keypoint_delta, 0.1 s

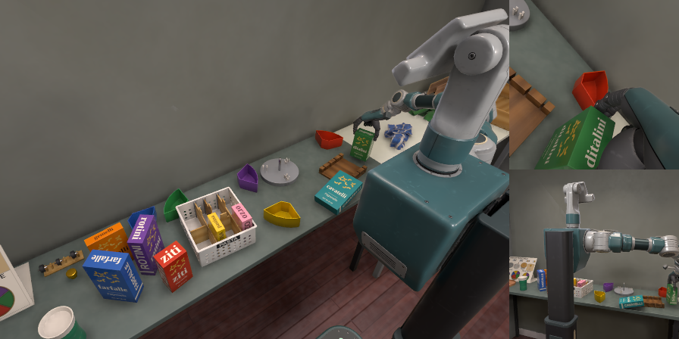R 490 782 1156, 0 100 1, -77 0 64, 75, tips 15 3 124, 23 92 125, 6 92 125, -10 40 59, -21 40 54. Base. Camera 921, -1 65 76, 100 1 0

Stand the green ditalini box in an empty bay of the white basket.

R500493500488501509511501490t501521499i499489500m500489499r500501498l500500499 B500500500
